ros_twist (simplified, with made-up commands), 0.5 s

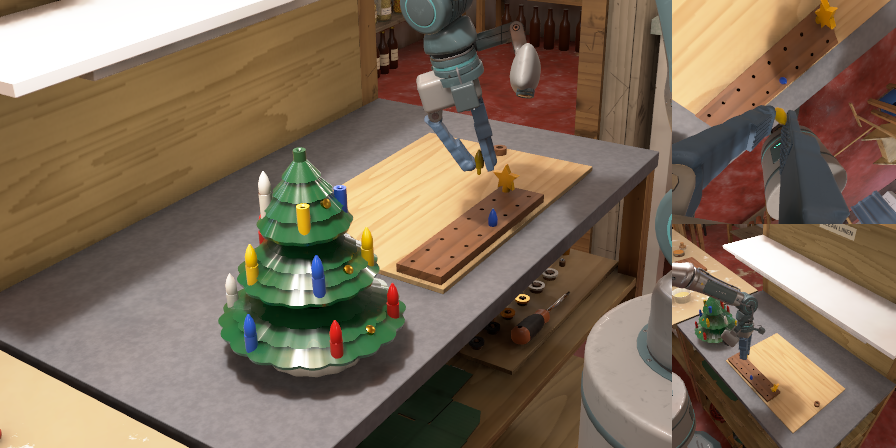R 437 -33 147, -16 -21 -96, -62 -74 27, 13. Camera -447 890 690, 72 -53 -45, -61 -79 -6

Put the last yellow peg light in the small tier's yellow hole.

twist: {linear: {x: -0.050, y: 0.219, z: 0.157}, angular: {x: -0.01, y: -0.01, z: -0.01}}
gripper: {position: 0.009}
